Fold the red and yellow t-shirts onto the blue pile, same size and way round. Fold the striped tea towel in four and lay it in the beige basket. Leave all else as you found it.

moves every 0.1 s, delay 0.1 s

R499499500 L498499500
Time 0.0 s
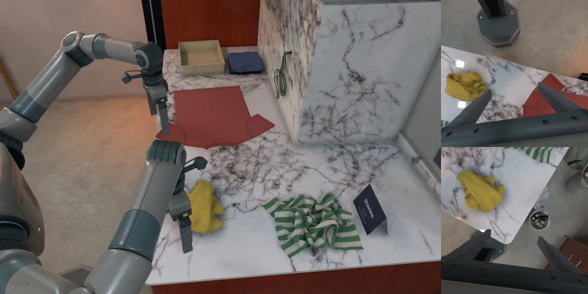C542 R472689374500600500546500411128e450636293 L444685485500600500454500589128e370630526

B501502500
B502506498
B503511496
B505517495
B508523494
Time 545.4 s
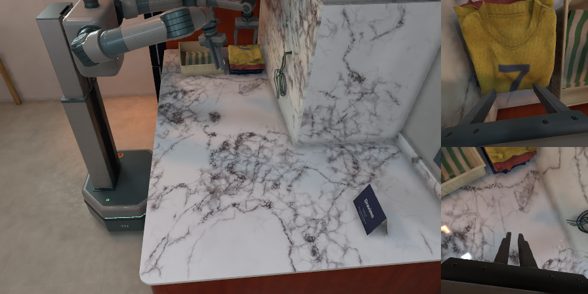C542 R498697614524597499582479447019e461610535 L535713725499596529400500495101e453646728

L493475489504504497500
L488473480506506495500
L482475470508508494500
L478477464509509493500
L474485463509509492500
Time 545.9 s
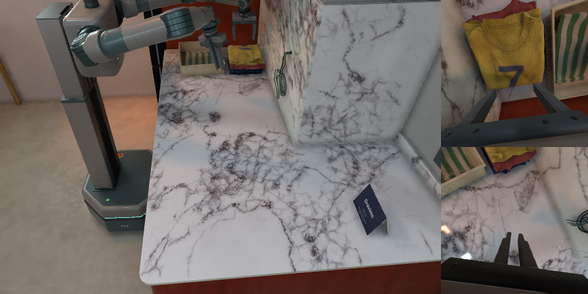C542 R498697614524597499582479447019e461610535 L531703718507593536400507503101e450640733

L473491464509509492500e496494506
L471496467509509491500e496496506
L469498468509509491500e498497503
L465500469509509490500e499501502
L463500470509509491500
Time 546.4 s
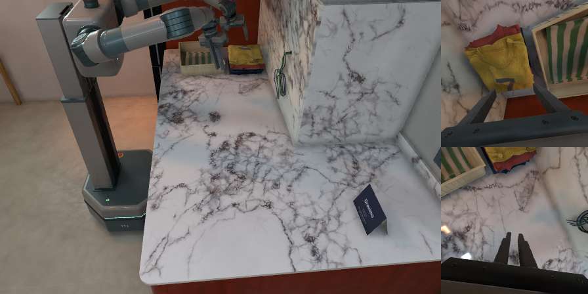C542 R499697614524597499582479447019e461610535 L519700703526585547404519519101e447638737

L466500475508508492500
L473500481506506494500
L483500489
hold
hold
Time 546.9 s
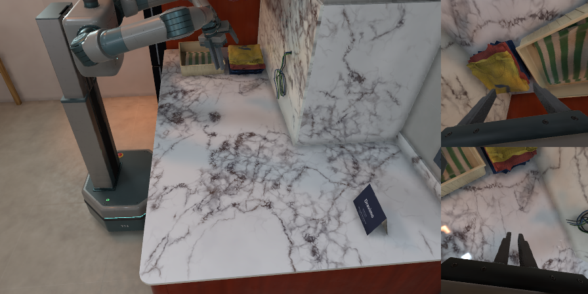C542 R498697614524597499582479447019e461610535 L508700694539576551408526530101e448639737

hold
L503499496497499502526
L508499492494499503500
L515500488489497506500e504499493
L520502485486496508500
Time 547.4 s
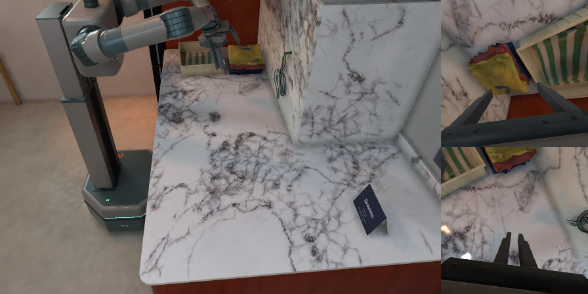C542 R498697614524597499582479447019e461610535 L510700693536580548407525528127e448639736

L523502484484496509500
L523504484483496509500
L522505485482496509500
L521506486482495509500
L520507486482495509500
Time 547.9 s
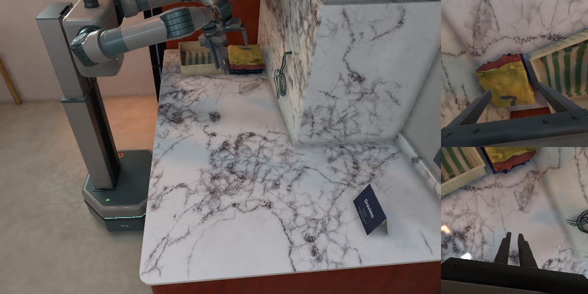C542 R499697614524597499582479447019e461610535 L520702686521593529403517516127e451641731

L519509487483495508500
L518512488482495507500
L517516489482495507500
L517519491482495507500
L515521491483495507500
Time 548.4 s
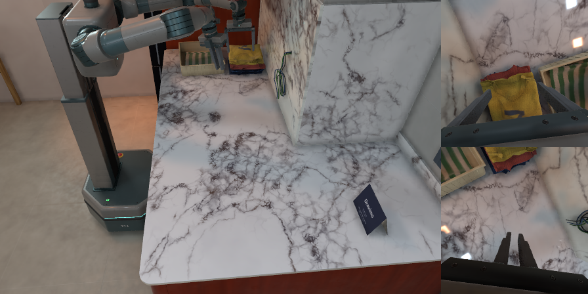C542 R499697614524597499582479447019e461610535 L528707681507600504400507505127e454648726

L513520492485495505500
L508517494489496504500
L504509496493498502500
L501503498
hold
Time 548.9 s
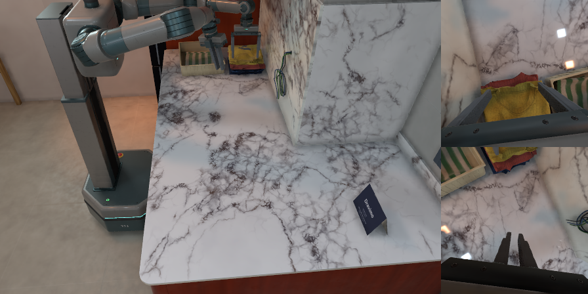C542 R499697614524597499582479447019e461610535 L533715679500599486400500499127e455653723

L499499500
hold
hold
L499503499
L499508499
L499513499
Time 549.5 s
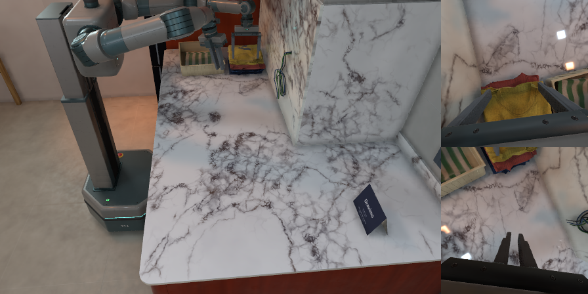C542 R499697614524597499582479447019e461610535 L533716679500599486400500499127e455654723

L499517499e501508495
L499518499e501508495
L499517499e501508495
L499515499
L499514499
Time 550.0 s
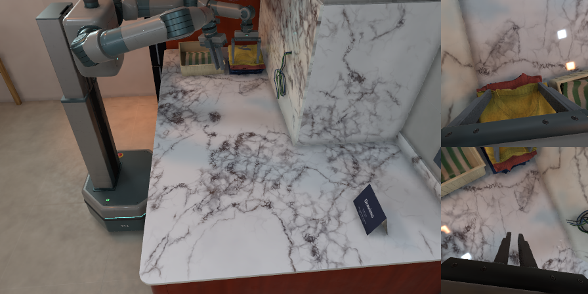C542 R498697614524597499582479447019e461610535 L533724679500599486400500499127e455657722

L499511499
L498509499
L498506496
L499506494
L499506491
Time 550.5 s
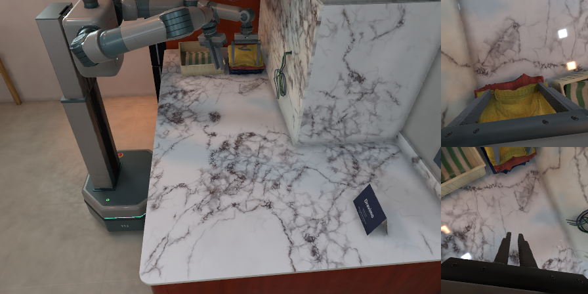C542 R498697614524597499582479447019e461610535 L534726678500599486400500499128e455659722

L499505490
L498505489
L499505489
L499505490
L499504492
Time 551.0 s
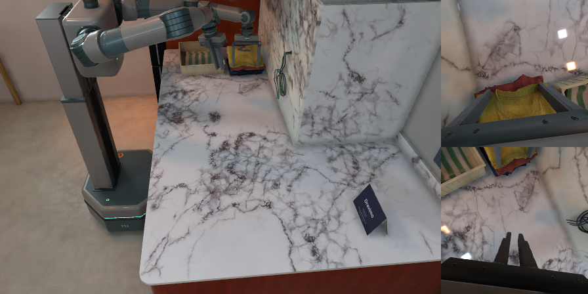C542 R498697614524597499582479447019e461610535 L534726675500599487400500499128e456659719

L498504495
hold
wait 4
L499502498
L499499498
L499494498
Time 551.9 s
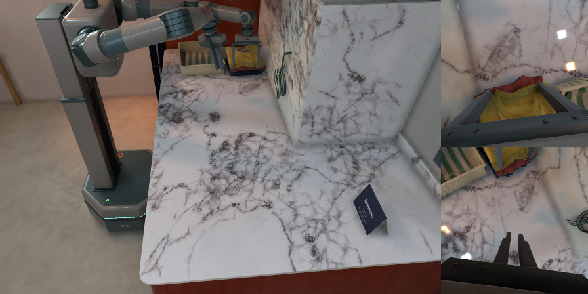C542 R498697614524597499582479447019e461610535 L534726674499599487400499499128e456659718

L498488498
L498481499
L498475500
L499471500
L498470500501500499500e503481497
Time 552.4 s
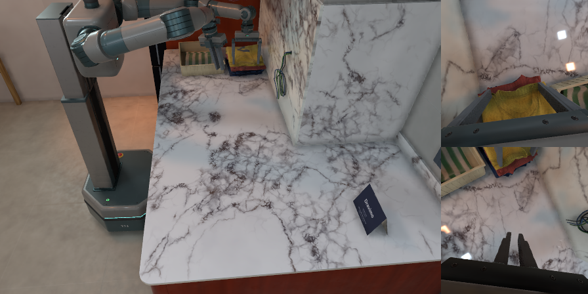C542 R499697614524597499582479447019e461610535 L534718673500599486400500499127e456655720

L496472501506501497500e502481498
L494475504511503495500e502479499
L490477506515504494500e500482501
L486479508516505493500e500483503
L482481510517505493500
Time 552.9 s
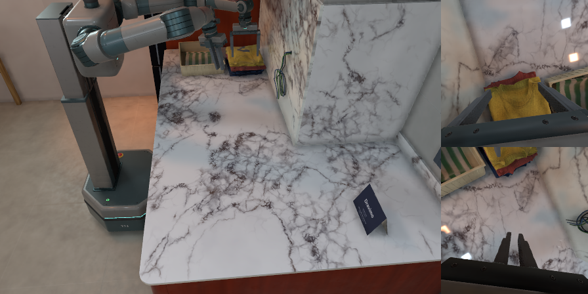C542 R498697614524597499582479447019e461610535 L531708675507600501400506504127e456647722

L480483512517505493500
L478486513517504494500
L478488513517504493500
L478490514517504493500
L478491515516505492500
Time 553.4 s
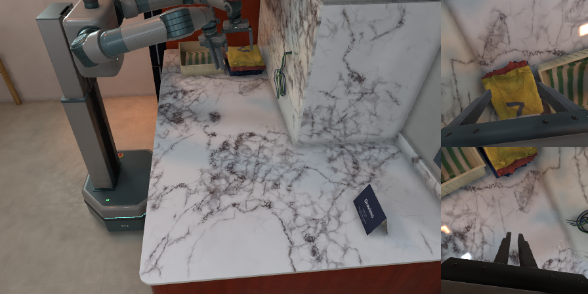C542 R499697614524597499582479447019e461610535 L523702681518595526402515513127e453641727

L477492517516505492500
L476493519516505491500
L475494521516505491500e493492512
L474495520515504491500e493493512
L477496519513503493500
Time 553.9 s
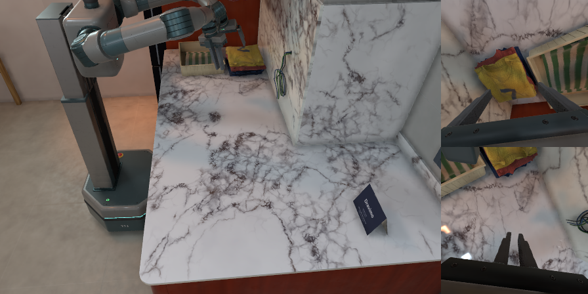C542 R499697614524597499582479447019e461610535 L513700689533583545406524525127e449637733

L481497514510503494500
L488499509507502497500
L494499504
hold
hold
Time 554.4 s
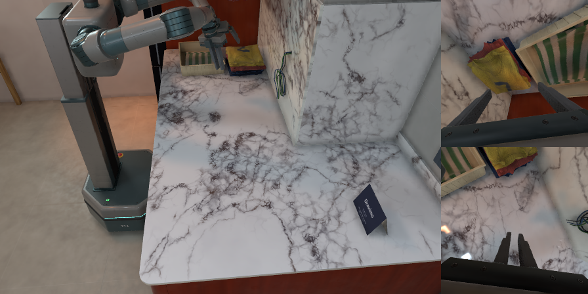C542 R499697614524597499582479447019e461610535 L508699693539576552408526530127e448637735

R499499499500500500540
R498499500500500500540
R498499500500500500540
R499499500500500500540
R499499499500500500540
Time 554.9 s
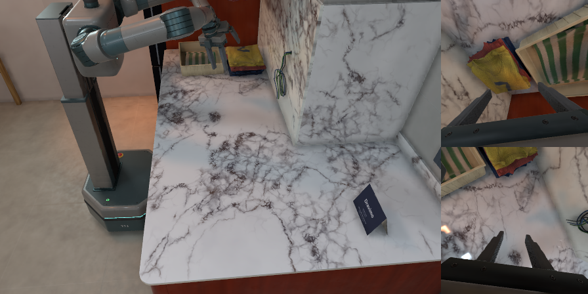C542 R498697614524597499582479447088e461610535 L508699693539576552408526530127e448637735

R499499499500500500540
hold
hold
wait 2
B498499500
B491497500
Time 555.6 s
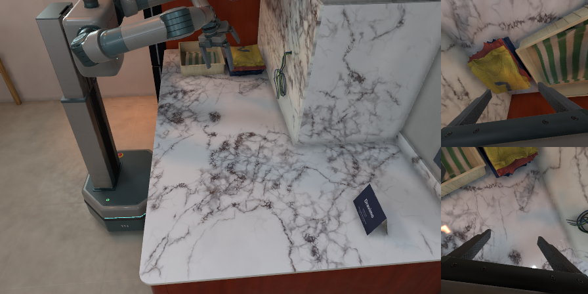C542 R498697614524597499582479447128e460610535 L508700693539577552408526530127e448637735

B480494500
B469491500
B460488500
B453485499
B446483499
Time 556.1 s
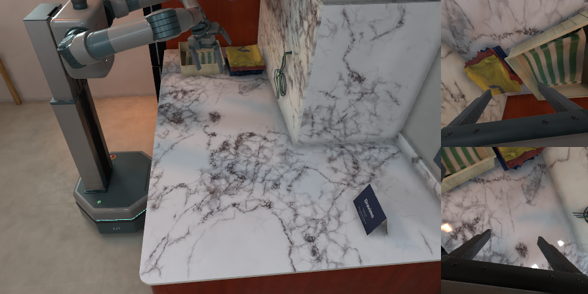C542 R481697608524597499582479447128e443610528 L490699686539576551408526530127e431636729

B441482500
B438481500
B436480500
B436480500
B438481499
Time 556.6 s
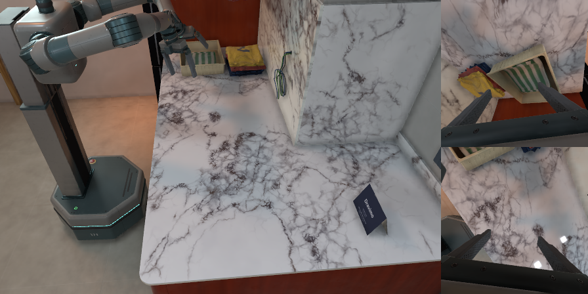C542 R448697595524597499582479447128e410610516 L457699674539576552408526530127e398636717

B442482499
B447484500
B455486500
B463488499
B472491500
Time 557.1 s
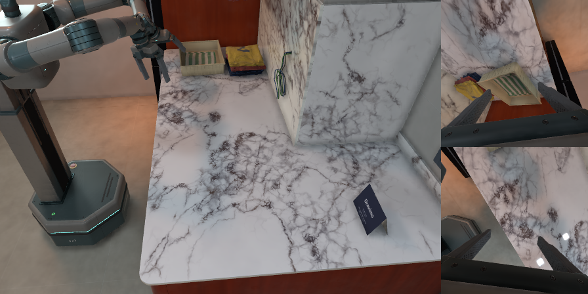C542 R421697585524597499582479446128e383610506 L431699664539576551408526531127e372637706

B481495500
hold
hold
hold
hold
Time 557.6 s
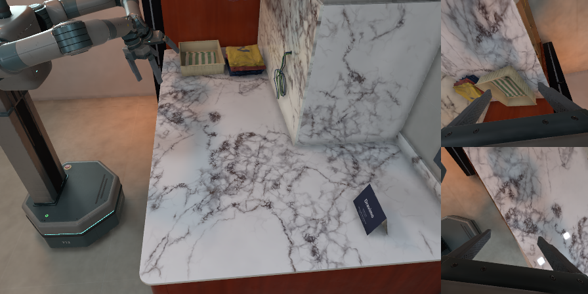C542 R417698584523597499582479446128e379610505 L427700662539577551408526531127e367637705

hold
hold
hold
hold
hold
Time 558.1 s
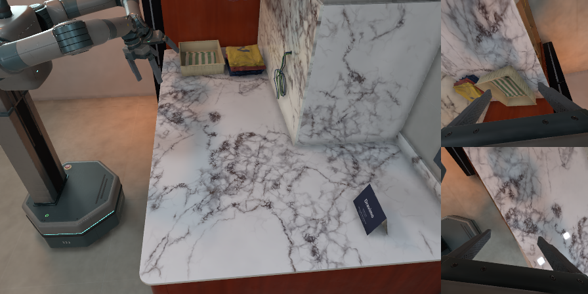C542 R417697583524597499582479446128e379610505 L426699662539576551408526531127e367637705

L499499500
hold
hold
hold
hold
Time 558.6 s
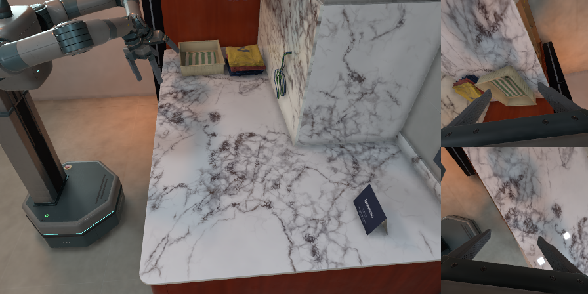C542 R417697583524597499582479446128e379610505 L426699662539576551408526531127e367636705

hold
hold
hold
hold
hold
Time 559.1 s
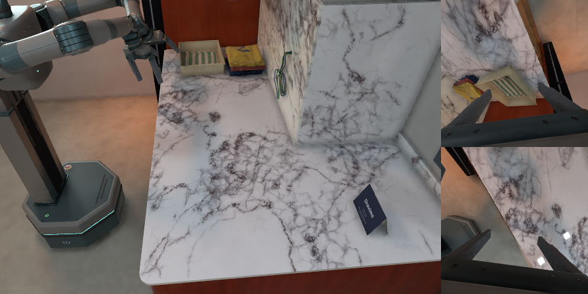C542 R417697583524597499582479446128e379610505 L426699662539576551408526531127e367636705

hold
hold
hold
hold
hold
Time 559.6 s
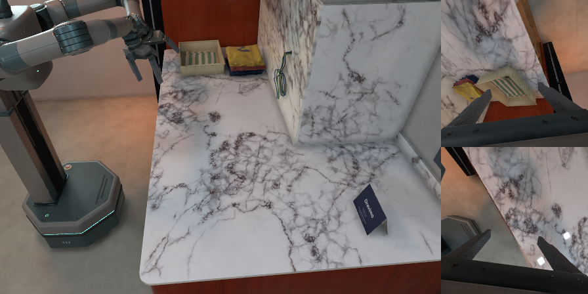C542 R417697583524597499582479446128e379610505 L426699662539576551408526531127e367636705

done
